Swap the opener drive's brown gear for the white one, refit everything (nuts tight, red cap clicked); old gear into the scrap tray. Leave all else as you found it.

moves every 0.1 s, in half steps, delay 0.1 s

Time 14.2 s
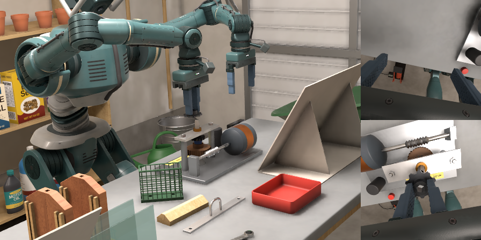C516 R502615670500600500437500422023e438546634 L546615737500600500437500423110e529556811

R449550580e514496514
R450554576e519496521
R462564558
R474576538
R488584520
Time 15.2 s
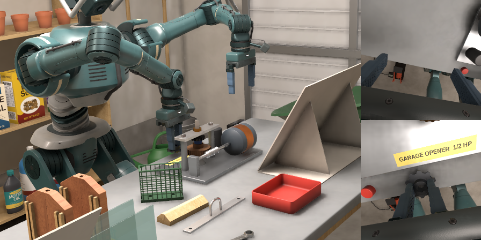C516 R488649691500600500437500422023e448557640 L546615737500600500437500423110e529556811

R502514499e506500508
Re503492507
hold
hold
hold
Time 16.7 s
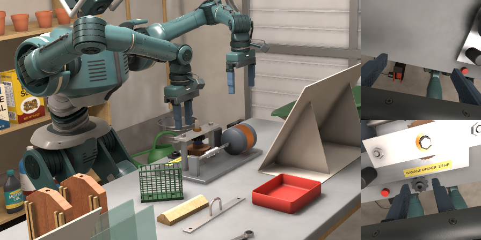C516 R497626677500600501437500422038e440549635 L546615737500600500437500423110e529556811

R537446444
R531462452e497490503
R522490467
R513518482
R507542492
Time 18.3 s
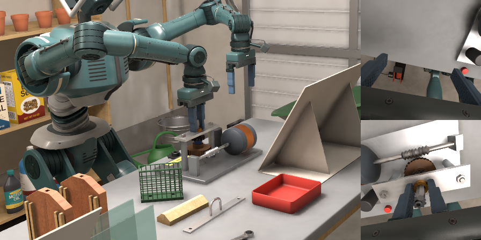C516 R506627665500600501436500423023e440552633 L546615737500600500437500423110e529556811

hold
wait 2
R500480500
R500458500
R500444500
R498446507
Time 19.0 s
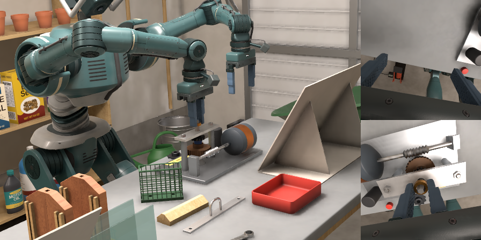C516 R506621665500600500436500423023e440551634 L546615737500600500437500423110e529556811

R495470522
R491502540
R489532563e518498519
R484550579e527502527
R482560589
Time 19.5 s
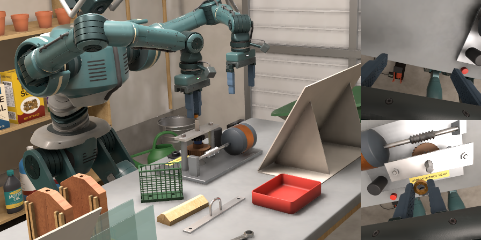C516 R504620675500600500436500423023e441547636 L546615737500600500437500423110e529556811

R481562592
R481562592
R482564589
R487572570
R490578549
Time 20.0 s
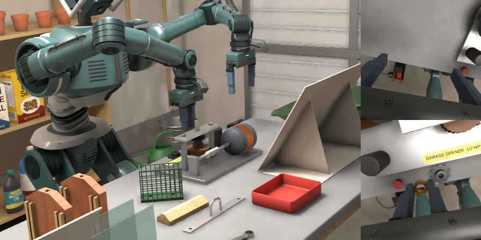C516 R499636698500600500436500423023e451551646 L546615737500600500437500423110e529556811

R496576524e525534521
R498568507
R500550500
R500532500500500500515
R500514500
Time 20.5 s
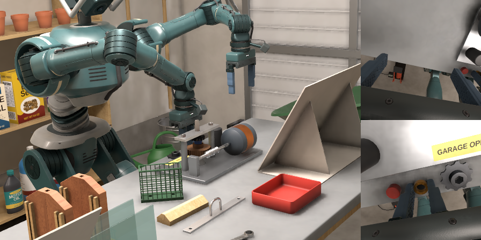C516 R498653702500600500436500423023e457560652 L546615737500600500437500423110e529556811

hold
R502500499
hold
hold
hold
R500480500
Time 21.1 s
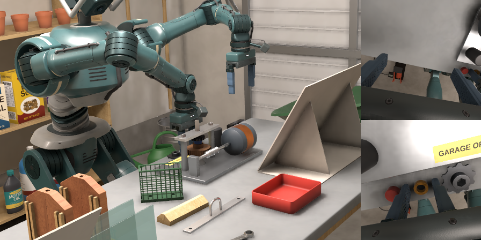C516 R498655702500600500436500423038e458562652 L546615737500600500437500423110e529556811

R500458500
R500438500
R500428500
R499420498
R499420498
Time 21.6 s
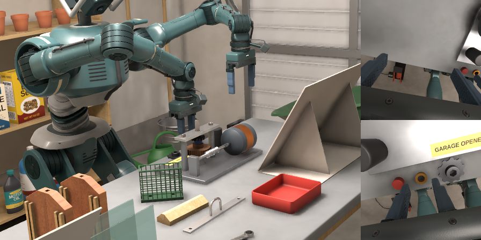C516 R498643702500600500436500423038e455555650 L546615737500600500437500423110e529556811

R498424491500504500500e475456492
R498430478500510500485
R497450458500520500500
R496470441500530500500
R496486428500536500500
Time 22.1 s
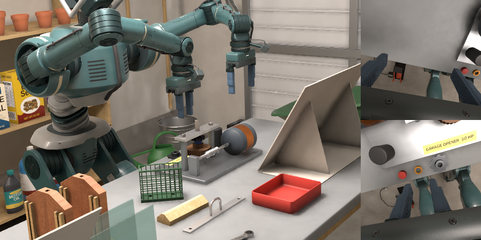C516 R498624698500600500431501428025e448545647 L546615737500600500437500423110e529556811

R498490427500538500500
R496494428501538502500
R495494427501536502500e466492471
R497494426498536501500
R498492427498538501500
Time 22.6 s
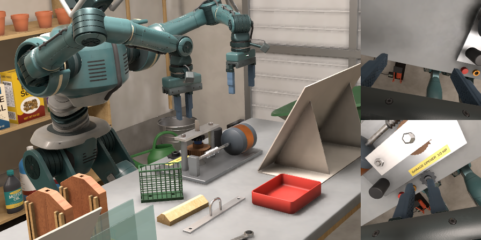C516 R497622679500600501411501455023e439543637 L546615737500600500437500423110e529556811

R496494428500538500500
R495494427500536500500
R496494428500536500500
R497492433500534500500
R497494446500526500500
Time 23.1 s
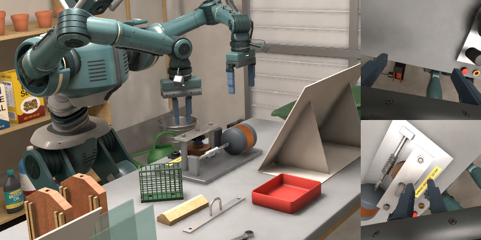C516 R496620660500600501401500487023e430543630 L546615737500600500437500423110e529556811

R498496463498522501500
R499500483498540501500e497486505
R501500494500562500500e500480513
R500500500500574500500
R501500502500576500500
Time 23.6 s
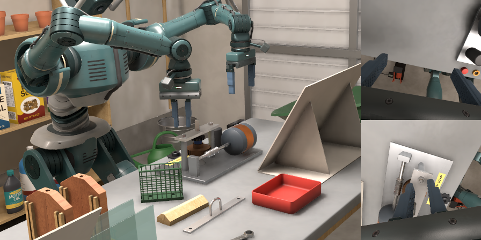C516 R495619651500600501403500523023e427541629 L546615737500600500437500423110e529556811

R501498502500576500500
R500502500500572500500
R500510500500546500500
R500516500
R498512501500502500500
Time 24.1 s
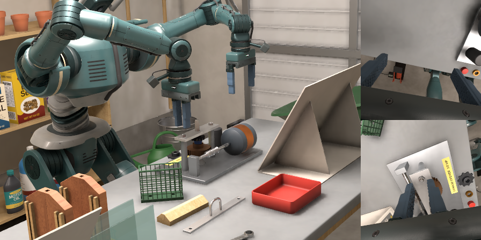C516 R496620652500600500434500575023e428538632 L546615737500600500437500423110e529556811

hold
hold
hold
R502512499
R500522500
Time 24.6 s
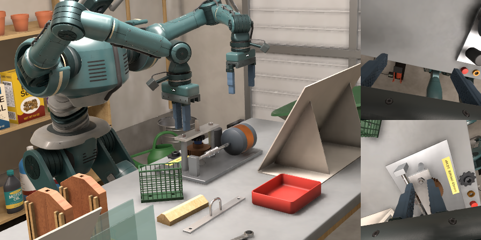C516 R495621652500600500435500576023e428538632 L546615737500600500437500423110e529556811

R500526500e510504502
R501522502500508500500e507506499
R501514502500546500500e503510495
R500506500500586500500e500504497
R499500498500608500500e499502498
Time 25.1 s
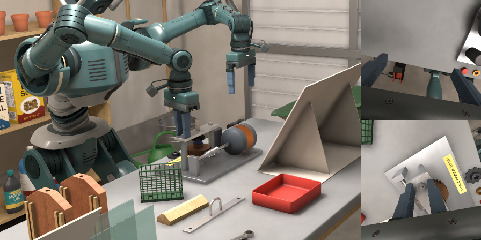C516 R496627652500600500453500588023e430541631 L546615737500600500437500423110e529556811

R500498500502612499500
R500500500502612499500e498498501
R500500500501612502500e500504497
R500500500501612502500e502502499
R502500499500612500500e500500500
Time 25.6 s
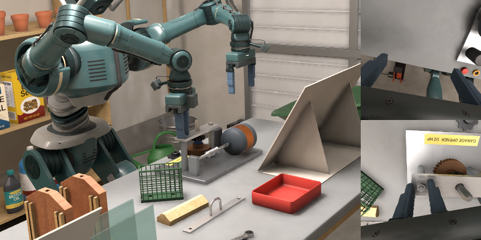C516 R495627652500600500550500587023e430541631 L546615737500600500437500423110e529556811

R500500500500612500500
R498500501500612500500e500500500
R500498500500612500500
R500500500503604500500e498508494
R502500499500568500500
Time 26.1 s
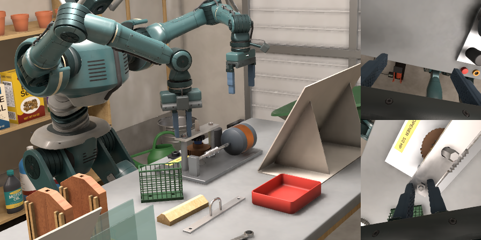C516 R495626652500600500600500503023e430540632 L546615737500600500437500423110e529556811

R500502500
R500500500500504500500
R500500500500500500477
R500500500
hold
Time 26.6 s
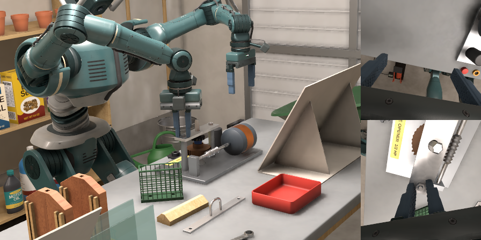C516 R495627652500600500598500483014e430541632 L546615737500600500437500423110e529556811

hold
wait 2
R500498500502452499500
R500498500500406500500
R500498500500386500500
R500498500499386498500
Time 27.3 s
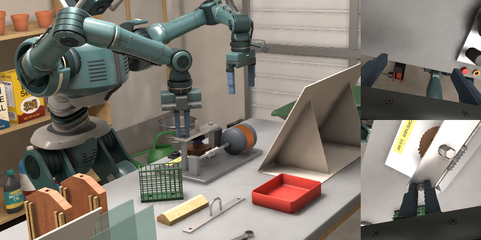C516 R495627652500600500599500516012e430543630 L546615737500600500437500423110e529556811

R500498500499386498500
R500498500500386500500
R500498500500386500500
R499498498500386500500
R499498498499384498500e498516491
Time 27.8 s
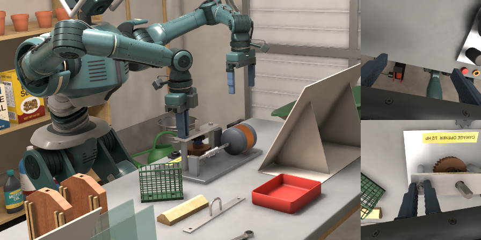C516 R496627652500600500537500593012e429550626 L546615737500600500437500423110e529556811

R499498498499384498500
R499498498500386500500
R499498498500386500500
R500498497499386498500e498512494
R500498497499384498500
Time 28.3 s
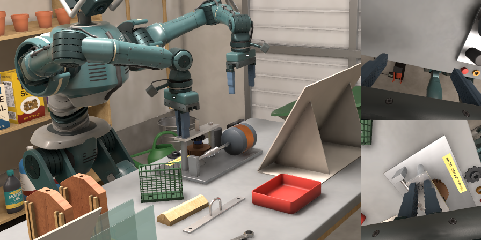C516 R496626652500600501438499578012e428555623 L546615737500600500437500423110e529556811

R499498496497384500500
R499498496497386500500
R499498496497386500500
R499498496499386498500e502508499
R500498497499386498500
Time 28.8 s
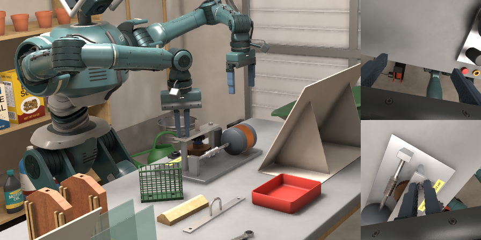C516 R495626652500600501401500485012e428559622 L546615737500600500437500423110e529556811

R502498496499386498500
R502498496497386500500
R502498496497394500510
R502498496499434498509
R500500500500484500500
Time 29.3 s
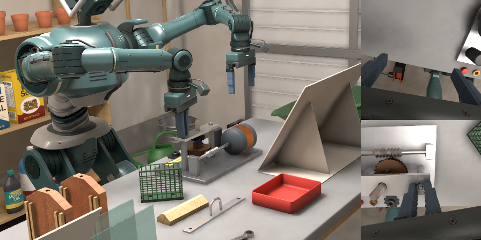C516 R496626652500600500461500408017e428563621 L546615737500600500437500423110e529556811

R498502501500544500500e500488503
R498502501500588500500
R498500501500610500500
R501500502501614502500
R501500502501614502500e502484506
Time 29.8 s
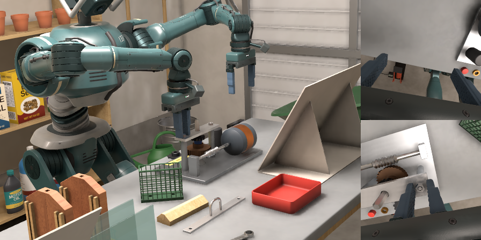C516 R495626652500600500427500432021e428561621 L546615737500600500437500423110e529556811

R500500500500614500500
R500498500500614500500
R500500500502614499500
R500500500502614499500e501486504
R500500500500614500500
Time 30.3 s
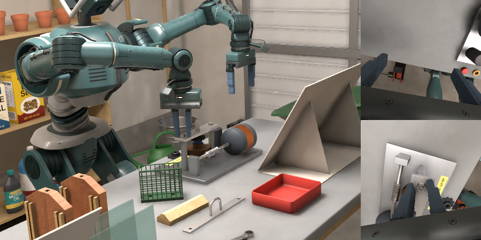C516 R495626652500600500404500528021e428557622 L546615737500600500437500423110e529556811

R500500500501614502500
R500500500501614502500e501480507
R500500500500614500500
R501500502500614500500
R500500500500614500500
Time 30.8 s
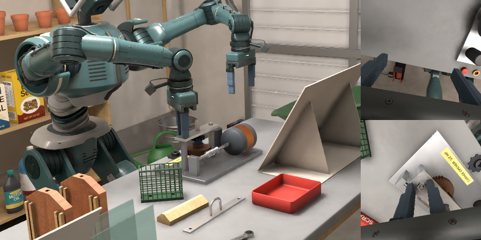C516 R495626652500600500476500597021e428553624 L546615737500600500437500423110e529556811

R500500500502614499500e499474511
R500500500502614499500
R500498500501614502500
R500500500501614502500
R500500500500606500479
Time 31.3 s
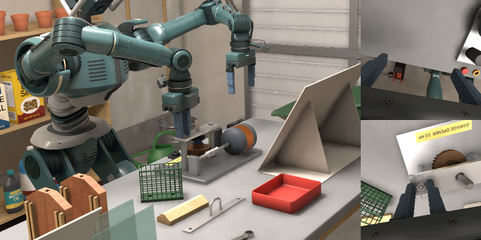C516 R495626652500600501572500570021e429547627 L546615737500600500437500423110e529556811

R500500500500568500500
R500500500500530500500
hold
hold
hold
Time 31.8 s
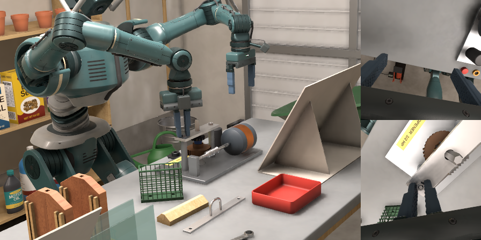C516 R495626652500600500597500524013e429545628 L546615737500600500437500423110e529556811

hold
hold
R500500500500452500500
R500500500500406500500
R500500500500388500500e496518488
R500500500500386500500
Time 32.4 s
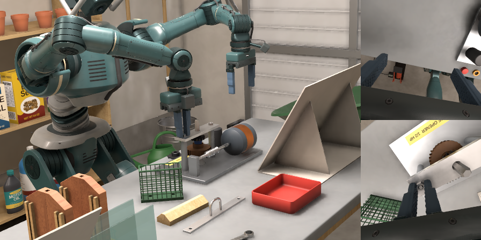C516 R495626652500600500578500563013e429547627 L546615737500600500437500423110e529556811

R500500500499384498500
R499500498499386498500
R499500498499386498500
R499500498498386501500e497514493
R499500498498386501500
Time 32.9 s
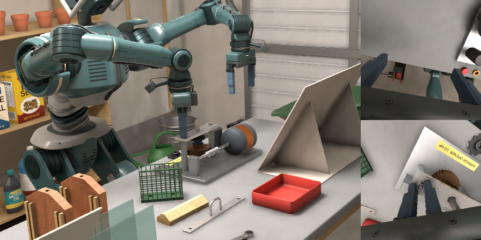C516 R496626652500600501485499599013e428552624 L546615737500600500437500423110e529556811

R499500498497384500500
R500500497499384498500
R500500497500386500500
R500500497500386500500e499512496
R500500497499386498500
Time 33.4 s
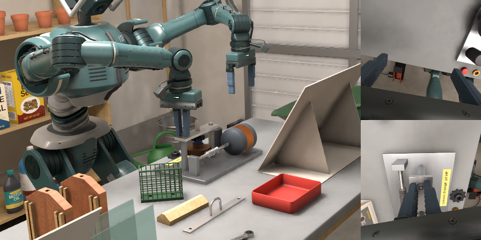C516 R495626652500600500407500537012e428557622 L546615737500600500437500423110e529556811

R500500497499384498500
R500500497499384498500
R500500497497386500500e502508499
R500500497497386500500
R500500497498386501500
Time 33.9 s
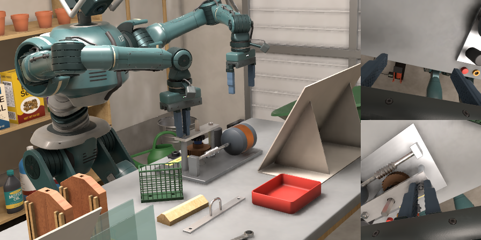C516 R495626652500600500422500438012e428560621 L546615737500600500437500423110e529556811

R500500497500394500510
R500500497499434498509
R499500498500484500500
R500500503500544500500e504488505
R501500502500588500500
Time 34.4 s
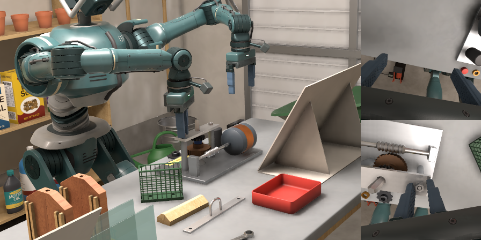C516 R495626651500600501466501406021e427563620 L546615737500600500437500423110e529556811

R500500500500610500500
R500500500501614502500
R500500500501614502500e501484504
R501500502500614500500
R500500500500614500500
